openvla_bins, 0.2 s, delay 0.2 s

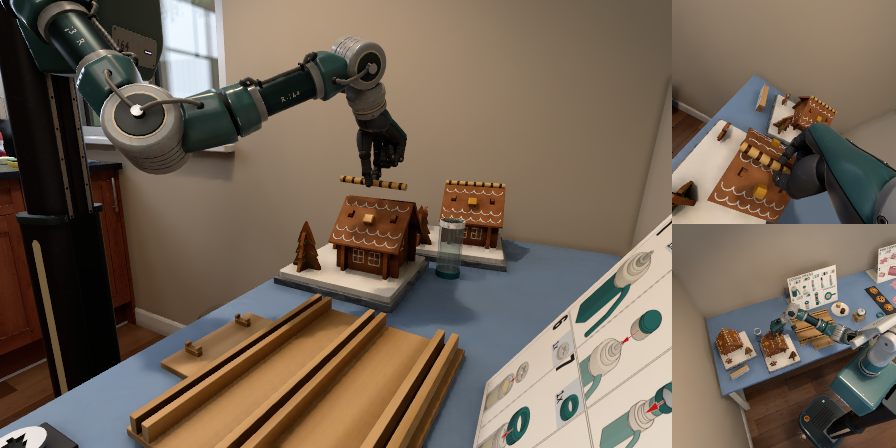R 71 -88 724, -4 97 25, 56 -19 81, 2, tips 15 35 125, 16 59 126, 7 44 70, -10 41 63, -21 40 57. Base. Camera 308, 2 -97 -25

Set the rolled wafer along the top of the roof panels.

129 137 131 128 126 128 0 128 128 128 128 128 128 128 128 128 128 128 128 128 128 128 128 128 128
